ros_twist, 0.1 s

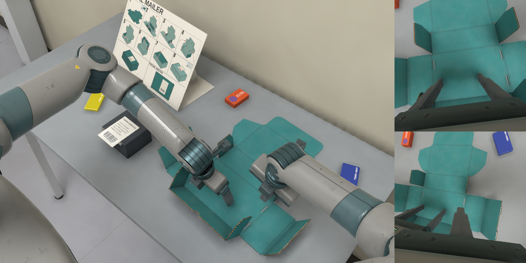R 621 -125 112, 19 21 -96, -5 -97 -22, 0. L 595 28 18, 32 -2 -95, -8 -100 0, 108. Base. Camera 70 -372 1038, 49 44 -75, 66 -75 -1

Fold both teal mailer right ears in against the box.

right_twist: {linear: {x: 0.275, y: -0.023, z: -0.013}, angular: {x: -0.14, y: 0.04, z: -0.02}}
right_gripper: {position: 0.000}
left_twist: {linear: {x: 0.000, y: 0.000, z: 0.000}, angular: {x: 0.00, y: 0.00, z: 0.00}}
left_gripper: {position: 0.108}
cmd_vel: {linear: {x: 0.000, y: 0.000}, angular: {z: 0.00}}
